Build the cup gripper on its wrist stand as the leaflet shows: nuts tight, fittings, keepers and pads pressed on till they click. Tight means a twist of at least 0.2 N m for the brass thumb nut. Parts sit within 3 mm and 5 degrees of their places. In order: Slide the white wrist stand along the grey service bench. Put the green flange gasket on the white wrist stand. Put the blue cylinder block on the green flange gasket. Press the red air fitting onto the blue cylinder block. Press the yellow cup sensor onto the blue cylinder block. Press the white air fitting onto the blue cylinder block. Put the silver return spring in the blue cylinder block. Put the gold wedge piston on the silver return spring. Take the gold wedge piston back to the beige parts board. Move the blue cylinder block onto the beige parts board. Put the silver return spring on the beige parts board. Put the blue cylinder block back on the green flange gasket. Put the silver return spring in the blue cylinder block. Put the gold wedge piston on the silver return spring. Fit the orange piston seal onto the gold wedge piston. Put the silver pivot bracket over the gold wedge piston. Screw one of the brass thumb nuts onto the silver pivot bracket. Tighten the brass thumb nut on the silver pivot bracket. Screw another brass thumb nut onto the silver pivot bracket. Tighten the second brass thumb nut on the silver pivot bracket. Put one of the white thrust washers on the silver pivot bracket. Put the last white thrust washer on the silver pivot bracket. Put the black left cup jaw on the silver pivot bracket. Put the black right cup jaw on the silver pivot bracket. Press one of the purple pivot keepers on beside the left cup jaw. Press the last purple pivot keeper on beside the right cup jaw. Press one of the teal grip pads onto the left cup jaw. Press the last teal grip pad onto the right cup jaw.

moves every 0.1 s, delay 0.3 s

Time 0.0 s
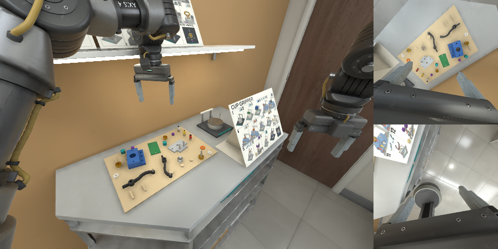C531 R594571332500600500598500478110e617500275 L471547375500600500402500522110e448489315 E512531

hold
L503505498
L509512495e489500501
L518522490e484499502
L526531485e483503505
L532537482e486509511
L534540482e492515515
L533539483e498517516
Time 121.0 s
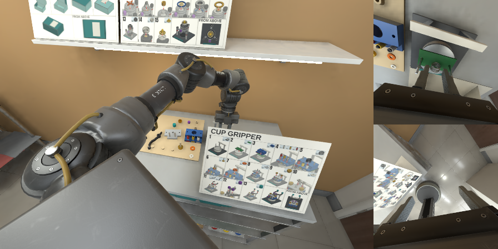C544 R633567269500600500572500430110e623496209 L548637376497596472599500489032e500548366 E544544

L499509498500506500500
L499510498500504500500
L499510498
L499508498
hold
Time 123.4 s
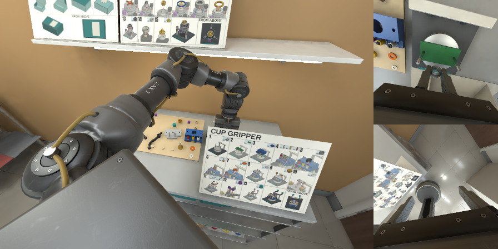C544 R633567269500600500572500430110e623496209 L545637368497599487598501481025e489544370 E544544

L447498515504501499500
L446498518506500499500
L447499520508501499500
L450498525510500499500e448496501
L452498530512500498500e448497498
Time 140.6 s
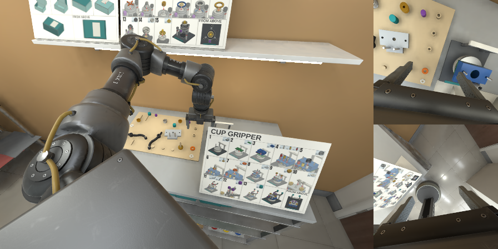C544 R633567269500600500572500430110e623496208 L514629381503599512599498487110e456538376 E544544

L456515532498498500464
L457515534499498500500
L459515536499498501500
L461516538499498501500
L463515540498498500500
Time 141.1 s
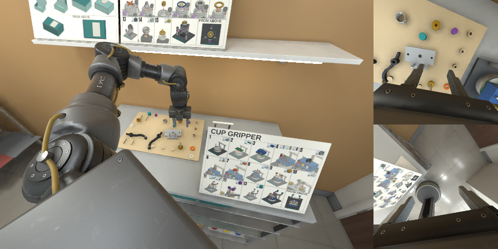C544 R633567269500600500572500430110e623496209 L490637396502600508600499491052e435542375 E544544

L465514539497498500500
L472512533497498501500
L480509525497499501500
L488505516498499501500
L494502509499500501500
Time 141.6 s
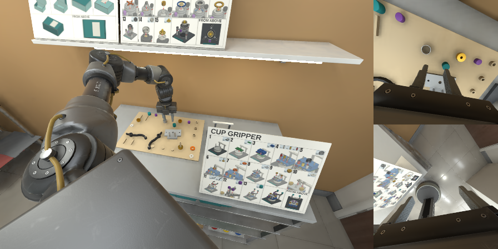C544 R633567269500600500572500430110e623496208 L468645417501600503600499494038e431549374 E544544

L497501503
L499500501500500500500
hold
hold
hold
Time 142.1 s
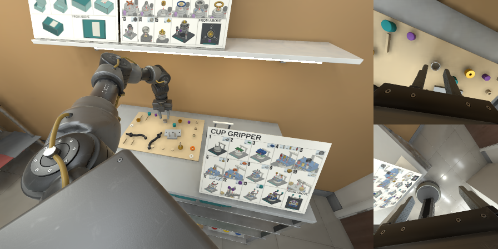C544 R633567269500600500572500430110e623496208 L464647423500600500600500495038e435550375 E544544

hold
hold
L500500500
L500501500
hold
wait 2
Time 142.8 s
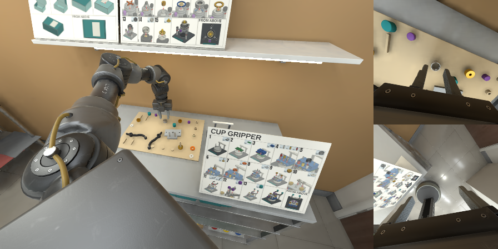C544 R633567269500600500572500430110e623496209 L464647423500600500600500495038e435550375 E544544

L500507499
L500514499
L500515499
L500511500
L500506500
hold
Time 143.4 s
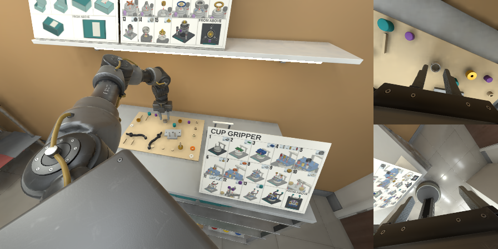C544 R633567269500600500572500430110e623496209 L464650423500600500600500495038e436552375 E544544

hold
L500499499500500500461
hold
hold
hold
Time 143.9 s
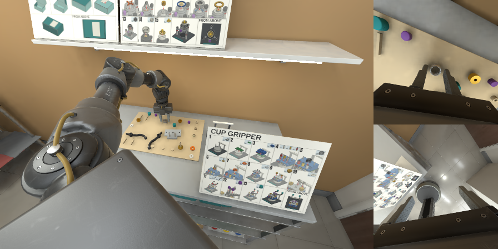C544 R633567269500600500572500430110e623496209 L464653423500600500600500495038e437554375 E544544

L499500500
hold
hold
hold
L503491498
L507483495501500500500
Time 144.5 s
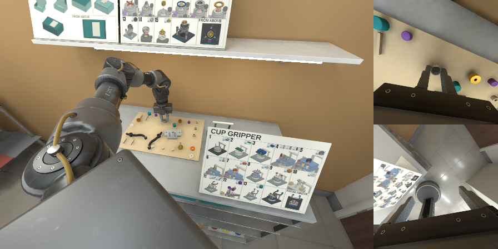C544 R633567269500600500572500430110e623496209 L464653423500600500600500495026e437554375 E544544

L517480488503501500500
L526483479505501499500
L535486472504501499500
L541489468503502499500
L543491467502502500500
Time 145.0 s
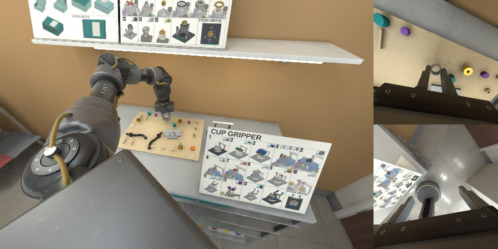C544 R633567269500600500572500430110e623496208 L468647419500600503600500494026e434551375 E544544

L545492467502502500500
L544490467501502500500
L544488467501502499500
L544486469501502499500
L544485470501502500500e536488503
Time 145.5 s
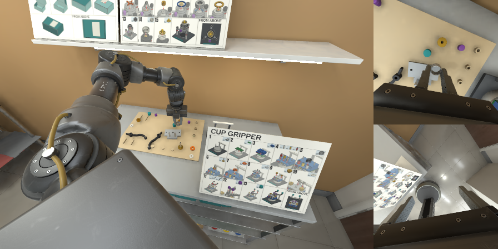C544 R633567269500600500572500430110e623496208 L489642403501600509600500492026e436548375 E544544

L545484471501502500500
L546484472502502500500
L546482474502502500500
L545480477501502500500e543482495
L545480480500502500500e546476491
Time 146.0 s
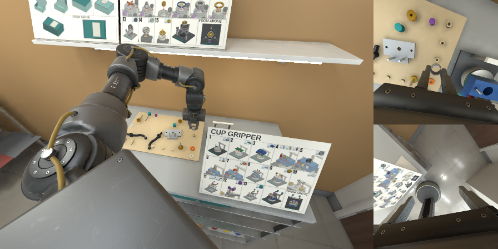C544 R633567269500600500572500430110e623496208 L514634386502599512599499488026e457543377 E544544

L544483484499502500500
L544493488496502501500
L543504492493502501500
L535513497492501502500
L525516502492501501500
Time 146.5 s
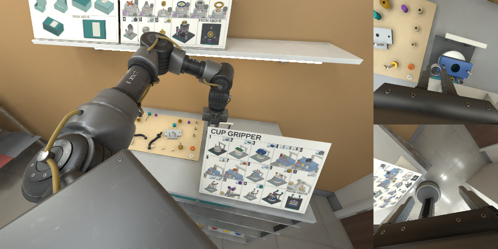C544 R633567269500600500572500430110e623496209 L537626377502599511599500484026e479535373 E544544

L513513503
L504510502498500500500
hold
hold
hold
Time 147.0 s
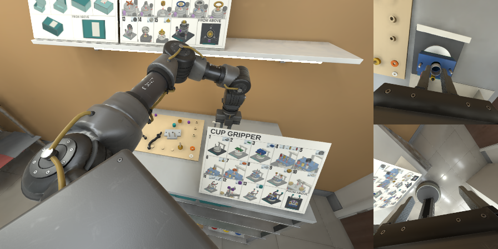C544 R633567269500600500572500430110e623496208 L548632376500600500599500483026e491541369 E544544

hold
L500500500503500499500
L500500499509500498500
L500500499513500497500
L500499498514500497500
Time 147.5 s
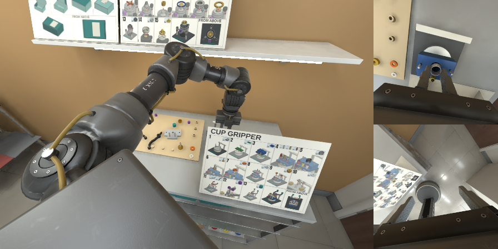C544 R633567269500600500572500430110e623496208 L548633376500600501599500483026e491541369 E544544

L499499499515500497500
L500499499515500497500
L500499499511500498500
L500499499506500499500
L500500500
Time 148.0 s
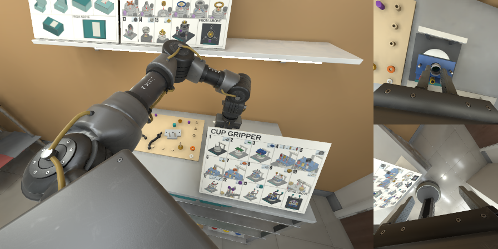C544 R633567269500600500572500430110e623496209 L548632376506596526599499483026e491540369 E544544

L500502500
L499504500
L499505500
L500504500
L500504500e502499499
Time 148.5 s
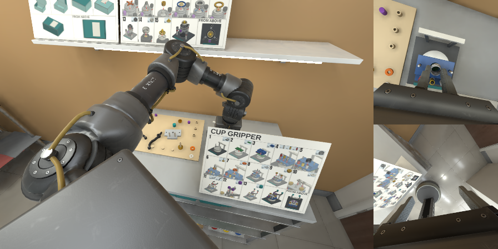C544 R633567269500600500572500430110e623496209 L548633376507595531599499483026e492540369 E544544

L500503500
L500503500
hold
hold
L500500500500500500514
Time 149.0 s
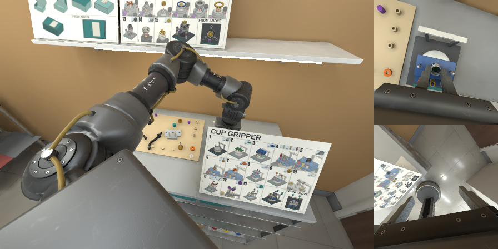C544 R633567269500600500572500430110e623496209 L548635376507595531599499483026e492540369 E544544

L500500500500500500510
hold
hold
hold
hold
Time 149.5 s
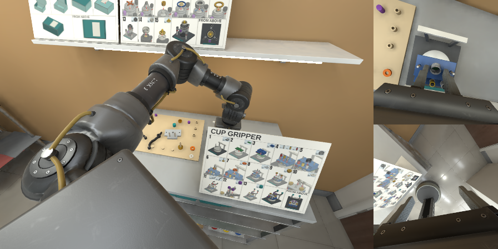C544 R633567269500600500572500430110e623496209 L548635376507595531599499483036e493540369 E544544

hold
L500500501500500500464
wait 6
L499494501
L500489502499500500500
L500490501496500501500
L500496500492500501500
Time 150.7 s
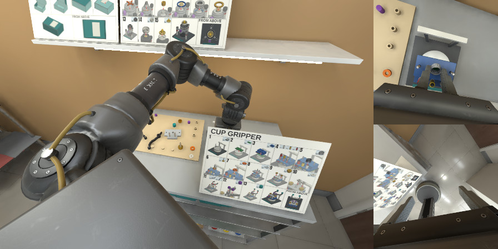C544 R633567269500600500572500430110e623496209 L548635376507595531599499483025e492540369 E544544

L500500499487500502500
L500501500484500503500
L500501500482500503500
L500501500482500503500
L500501500483500503500
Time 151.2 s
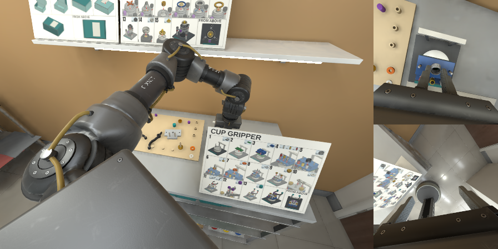C544 R633567269500600500572500430110e623496209 L548632376505598521599499483025e490539369 E544544

L500500500484500502500
L500500500487499502500
L500500500491499501500
L500500500495500501500
L500500500497500501500
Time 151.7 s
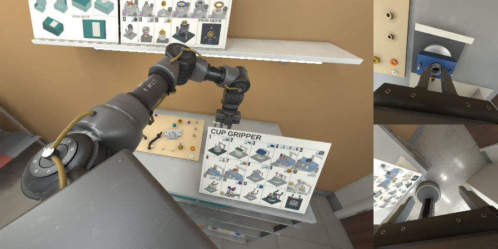C544 R633567269500600500572500430110e623496208 L548633376499600490599499483025e493542369 E544544

hold
hold
hold
hold
L499500500
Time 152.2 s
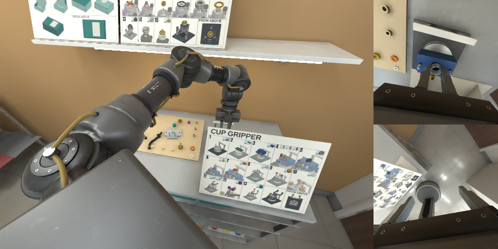C544 R633567269500600500572500430110e623496209 L548633376498598480599499484025e496544367 E544544

hold
L499500500
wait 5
L500501500
L500503500
L500505500
L500505500
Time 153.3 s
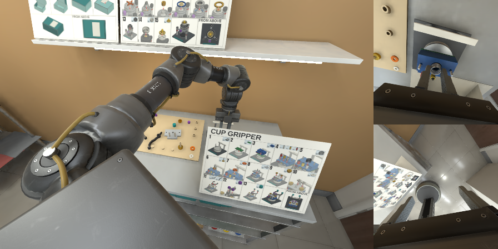C544 R633567269500600500572500430110e623496209 L548633376498598481599499484025e496544367 E544544

L500506501
L500506501
L500500501500500500500
hold
L500498501
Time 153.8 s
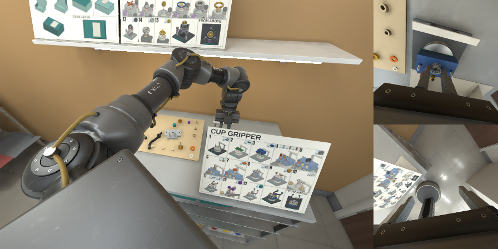C544 R633567269500600500572500430110e623496209 L548635376498598480599499484025e496545368 E544544

hold
hold
hold
L500493500503500500500
L499487499507500500500
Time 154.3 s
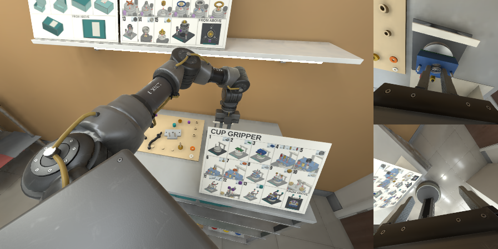C544 R633567269500600500572500430110e623496208 L548634376498598480599499484025e496545367 E544544

L497481496513500499500
L495479492518500498500e482475504
L490481492516500498500e481473503
L482486495511501498500e481479503
L469493501506500499500
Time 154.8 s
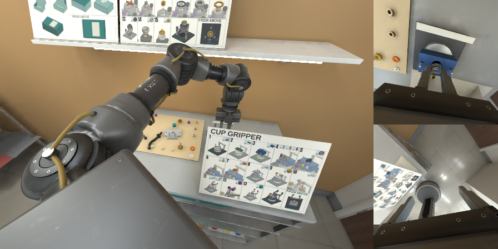C544 R633567269500600500572500430110e623496208 L547629375499600493599500484025e490538369 E544544

L458499506
L450507508499500500500
L448514508496500501500
L450522507493500502500
L454527506491500502500
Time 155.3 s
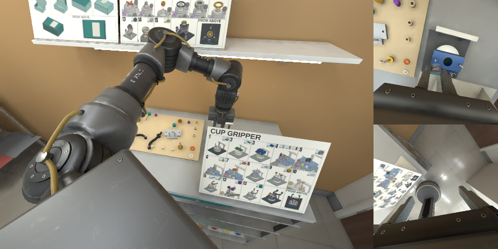C544 R633567269500600500572500430110e622496209 L533624375501600508599500484025e473533373 E544544

L456530507491500502500
L457530508491500501500
L464527506492500501500
L474524504494500501500
L485523502
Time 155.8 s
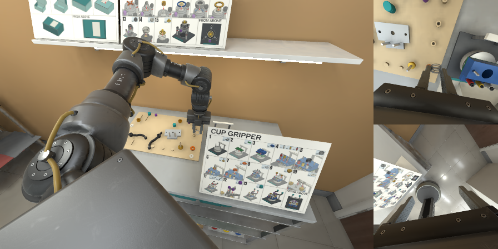C544 R633567269500600500572500430110e623496209 L509637379499600495599501484025e454542377 E544544

L494522501
L499516501
L500511500
L500506500
hold
